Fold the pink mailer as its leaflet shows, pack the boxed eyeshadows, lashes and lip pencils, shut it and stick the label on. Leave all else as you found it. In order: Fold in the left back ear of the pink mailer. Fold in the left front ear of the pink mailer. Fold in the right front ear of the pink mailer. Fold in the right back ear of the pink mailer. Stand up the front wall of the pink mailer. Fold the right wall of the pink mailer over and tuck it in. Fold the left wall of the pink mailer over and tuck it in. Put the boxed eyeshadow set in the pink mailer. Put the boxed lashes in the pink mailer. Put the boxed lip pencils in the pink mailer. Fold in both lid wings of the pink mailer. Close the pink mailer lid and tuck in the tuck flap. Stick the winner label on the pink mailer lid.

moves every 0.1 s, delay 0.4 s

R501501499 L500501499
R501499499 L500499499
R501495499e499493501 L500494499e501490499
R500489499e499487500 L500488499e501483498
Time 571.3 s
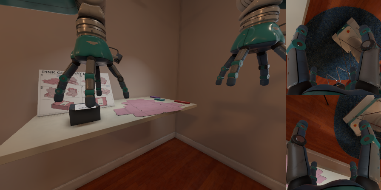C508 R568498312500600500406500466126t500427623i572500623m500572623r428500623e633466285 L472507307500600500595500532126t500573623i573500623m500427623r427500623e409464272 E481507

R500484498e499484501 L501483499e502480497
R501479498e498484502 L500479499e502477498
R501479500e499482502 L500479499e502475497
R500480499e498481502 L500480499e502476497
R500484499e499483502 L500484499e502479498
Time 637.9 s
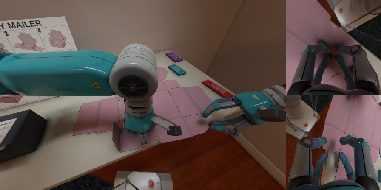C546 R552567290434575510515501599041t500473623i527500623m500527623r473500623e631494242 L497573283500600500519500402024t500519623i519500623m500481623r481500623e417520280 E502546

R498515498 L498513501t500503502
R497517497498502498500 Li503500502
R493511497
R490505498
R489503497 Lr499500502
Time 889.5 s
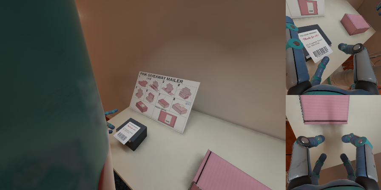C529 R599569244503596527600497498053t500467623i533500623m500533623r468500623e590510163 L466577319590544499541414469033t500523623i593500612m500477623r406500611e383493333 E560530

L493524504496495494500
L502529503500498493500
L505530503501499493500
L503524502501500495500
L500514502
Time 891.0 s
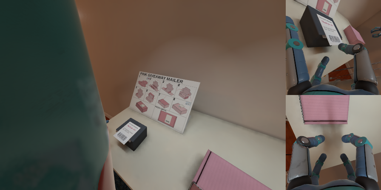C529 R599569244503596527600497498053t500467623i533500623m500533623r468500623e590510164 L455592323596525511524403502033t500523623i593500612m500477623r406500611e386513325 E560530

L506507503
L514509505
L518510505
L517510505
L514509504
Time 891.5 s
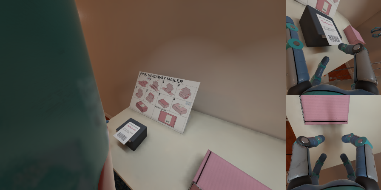C529 R598569244503596527600497498053t500467623i533500623m500533623r468500623e590510163 L455592322596525510525403502033t500523623i593500612m500477623r406500611e386512325 E560530

L511507503
L509506503
L508506503
L505506502
hold
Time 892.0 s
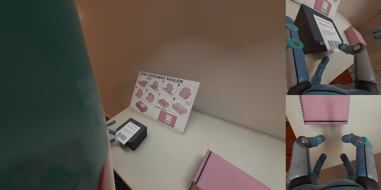C529 R598569244503596527600497498053t500467623i533500623m500533623r468500623e590510163 L465594324596525510524403502033t500523623i593500612m500477623r406500611e389516326 E560530

hold
L497505502
hold
hold
Lt500495500m500504500r497500498
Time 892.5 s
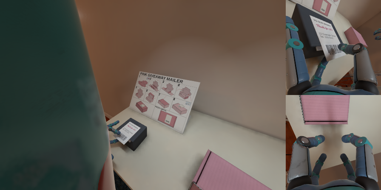C529 R598569244503596527600497498053t500467623i533500623m500533623r468500623e590510163 L469595324596525510524403502033t500523623i593500612m500477623r406500611e390517326 E560530

hold
Lt500495500m500505500
Lt500495500m500505500
Lt500495500m500505500
Lt500495500m500505500
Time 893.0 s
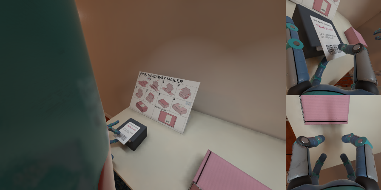C529 R598569244503596527600497498053t500467623i533500623m500533623r468500623e590510163 L469594325596525510524403502032t500522623i593500612m500477623r406500611e390517326 E560530

Lt500495500m500505500
Lt500495500m500505500
Lt500495500m500505500
Lt500495500m500505500
Lt500495500m500505500
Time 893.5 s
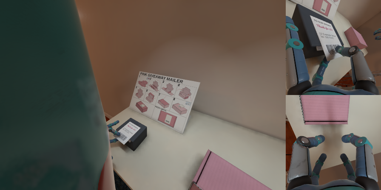C529 R598569244503596527600497498053t500467623i533500623m500533623r468500623e590510163 L469594325596525510525403502018t500515623i593500612m500484623r404500609e390517326 E560530

Lt500495500m500506500
Lt500496500m500506500
Lt500498499m500503498
Lt500494496i502500498m500508494r502500502
Lt500490493i499500501m500514490r505500504
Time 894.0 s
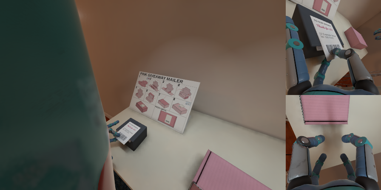C529 R598569244503596527600497498053t500467623i533500623m500533623r467500623e590510163 L469594325596525510525403502004t500508623i593500612m500490623r404500608e390517326 E560530

Lt500489493i496500503m500516489
Li495500504m500516490r505500504
Li495500504r505500504
L496502501i495500503r505500504
L496497501i497500502r506500504
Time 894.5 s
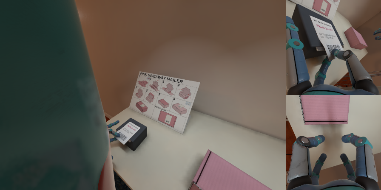C529 R598569244503596527600497498053t500467623i533500623m500533623r468500623e590510163 L469594325596525510524403502000t500504623i592500612m500494623r405500610e390517326 E560530

L495494501i498500501r506500504
L494492501i496500502r506500504
L494488501m500514491r506500503
L495483502i496500502r504500502
L495479502500500498500i496500502
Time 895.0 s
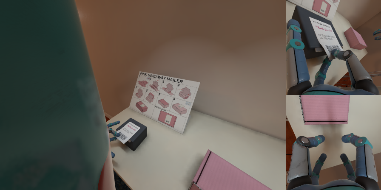C529 R598569244503596527600497498053t500467623i533500623m500533623r467500623e590510163 L469593325596525510524403502000t500504623i585500617m500495622r413500616e389516327 E560530

L495478502500500496500i496500502r503500502
L495476502501499493500
L496473501501499489500i497500501r503500501
L498480501501499490500i497500501r501500500
L498493502
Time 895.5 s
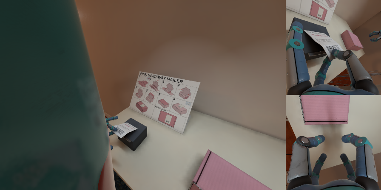C529 R598569244503596527600497498053t500467623i533500623m500533623r468500623e590510163 L467584324596525510525403502000t500504623i581500619m500495622r420500620e385506329 E560530

L498502502500500498500r501500500
hold
hold
L517504489500501500500
L537504477500503500500
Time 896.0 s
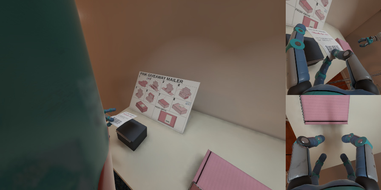C529 R598569244503596527600497498053t500467623i533500623m500533623r468500623e590510163 L466569324599511511511401501000t500504623i576500622m500495622r423500621e383500330 E560530

L546503472500505500500e503527485
L545504473500505500500
L544504473501505500500
L544504473500505500500
L545504472500505500500
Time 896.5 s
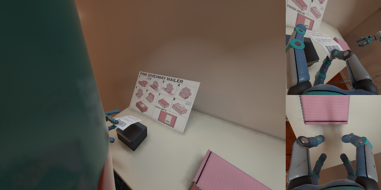C529 R598569244503596527600497498053t500467623i533500623m500533623r468500623e590510163 L474569319599511508511401501000t500504623i575500622m500495622r424500622e384504330 E560530

L545504472500505500500
L543505473500504501500
L543506474499503501500e522553446
L543506476
L543507477499500501500
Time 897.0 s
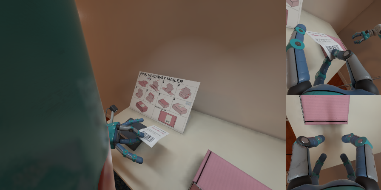C529 R598569244503596527600497498053t500467623i533500623m500533623r468500623e590510163 L500569303599510498510401500000t500504623i575500622m500495622r424500622e391518326 E560530

L542507477t500489493m500513492
L542506477499501501500
L542506477
L543505478499500501500
L543505477
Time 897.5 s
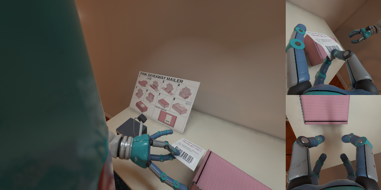C529 R598569244503596527600497498053t500467623i533500623m500533623r468500623e590510163 L522569290599511493511401500000t500504623i575500622m500495622r424500622e402536314 E560530

L542505477499500500500
L542505478499500500500
L539505479499500501500
L525510487498500503500
L508515497497500504500
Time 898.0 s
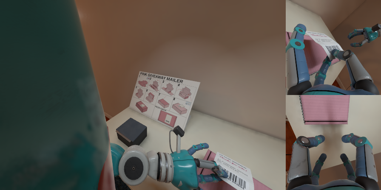C529 R598569244503596527600497498053t500467623i533500623m500533623r468500623e590510163 L546570278599513492513401502000t500504623i575500622m500495622r424500622e420550292 E560530

L499518504497500504500
R497501502 L498518505497500503500
L499512504498500502500
hold
L498503503500499500500
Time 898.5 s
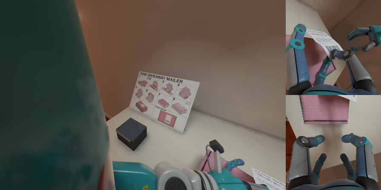C529 R598569244503596527600497498053t500467623i533500623m500533623r468500623e589510164 L565574268598517491517402505000t500504623i575500622m500495622r424500622e436553279 E560530

hold
hold
L498503502
hold
L498503503
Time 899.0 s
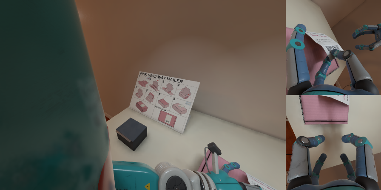C529 R598569244503596527600497498053t500467623i533500623m500533623r468500623e590510163 L566578269598520491521403509000t500504623i575500622m500495622r424500622e437554279 E560530

L498503504
hold
L498503503
hold
hold
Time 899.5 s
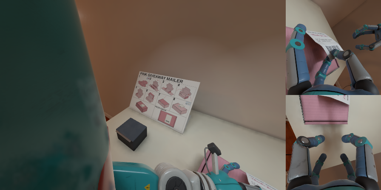C529 R598569244503596527600497498053t500467623i533500623m500533623r468500623e590510163 L566578269598520491521403509000t500504623i575500622m500495622r424500622e437553279 E560530

E492502
E471510
E439521
E405533
E378543
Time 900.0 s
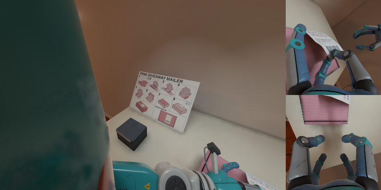C529 R598569244503596527600497498053t500467623i533500623m500533623r468500623e590510163 L566578269598520491521403509000t500504623i575500622m500495622r424500622e437554280 E560530

E363548
E364548
L497503501t500490493m500512492 E378543
Lm500511493 E405533
E440521
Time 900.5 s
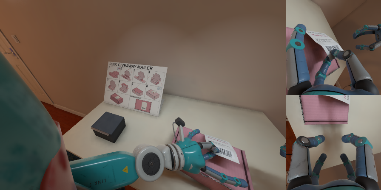C537 R587566278494596527595497532053t500467623i533500623m500533623r467500623e606507199 L548575290595520525517403515000t500504623i575500622m500495622r424500622e424551256 E540537

Lt500491493
Lm500511493
Lm500510493
Lt500492494
Lm500509494
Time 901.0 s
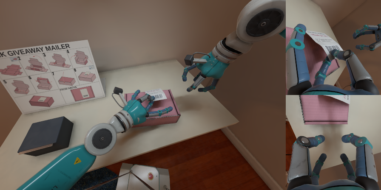C549 R546562320480596519562497579053t500467623i533500623m500533623r468500623e606502264 L507571308566520572505403522000t500503622i575500622m500495622r424500622e421546212 E506549

hold
hold
Lt500491494m500510494
Le527499507
R496502499 Lm500511494
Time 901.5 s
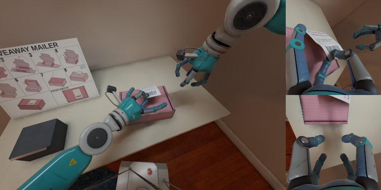C551 R540561323479596518556497583053t500467623i533500623m500533623r468500623e603502271 L502571309561520577504403522000t500504621i575500622m500495621r424500622e423546207 E503550

R483504503500500498500 L496508499499499500500
R466506508501500496500 L496514498497499499500t500490494
R456507511502501495500 L496515498493499498500t500491494m500510494
R453508512502501494500 L497512497488500498500t500490495m500512494
R455508512502501494500 L498510496486500498500
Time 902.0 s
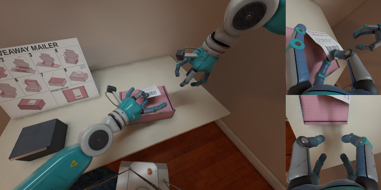C551 R540561323479596518556497583053t500467623i533500623m500533623r467500623e603502271 L502571309561520577504403522000t500504621i575500622m500495621r424500622e421546208 E503550

R456507512502502495500 L498509496486500498500
R455507512502502495500e473498508 L497508497490499498500
R456508512501501495500
R466514509501501497500
R480521504501501498500
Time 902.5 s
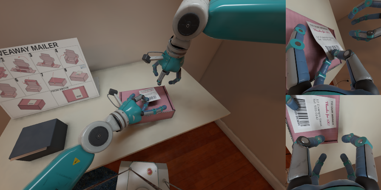C551 R517565330489597521557488581053t500467623i533500623m500533623r467500623e581505281 L501577307561533572501409541000t500504622i575500622m500495622r424500622e428545205 E503550

R492527500
R497528499
R499524498
R499517497
R499514497
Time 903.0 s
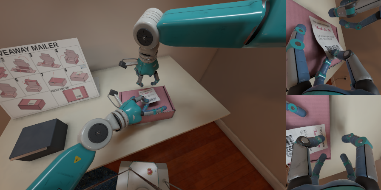C551 R501572334496597524558483580053t500467623i533500623m500533623r467500623e557506284 L502578307561536570500411546000t500504622i575500622m500495622r424500622e433544203 E503550

R499512497
R499501495
R500491492r499500500 Lt500489493m500513492
R501489487e539498502
R501495481
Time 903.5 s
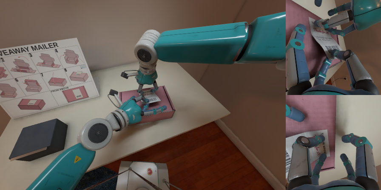C551 R501581333496597524558483580053t500467623i533500623m500533623r468500623e554510281 L502578307561536570500411546000t500504622i575500622m500495622r424500622e433544203 E503550

R500503484
R499510492
R499513497
R498513498
R499510498
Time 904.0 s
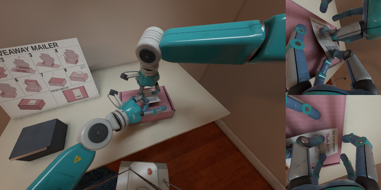C551 R503578326496597524558483580053t500467623i533500623m500533623r467500623e560511281 L502578307561536570500411546000t500503622i575500622m500495622r424500622e433544203 E503550

hold
hold
Rt500496502r498500501 Lt500493496m500508495
Lt500499499m500502499
Rt500495502 Lt500501500m500499500
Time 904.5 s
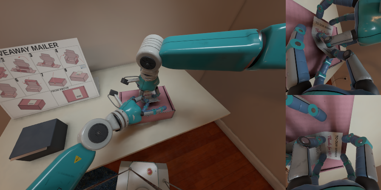C551 R503582325495597524558483580050t500469622i533500623m500533623r468500622e560513279 L501578307561536570500411546000t500504622i575500622m500494622r424500622e433544203 E503550

Rr497500501 Lt500503500m500498500
Rt500494502 Lt500504500m500498499
R499506499 Lt500507500i504500498m500496499r496500498
Rt500494502r496500502 Lt500509500i512500494m500494498r488500494
Rt500494502 Lt500507501i514500492m500495498r486500492
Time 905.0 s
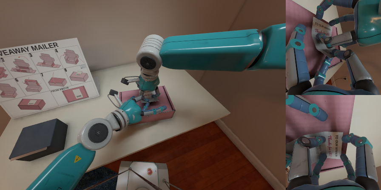C551 R503582325495597523558483580050t500469623i533500623m500533623r468500623e560513279 L501578307561536570500411546000t500505622i575500622m500491624r424500622e433544203 E503550

Rt500493502 Lt500505501i511500493m500497498r487500492
Rr496500501 Li510500492r490500493
Li508500494r493500494
Lm500504498r495500496
Rt500493501
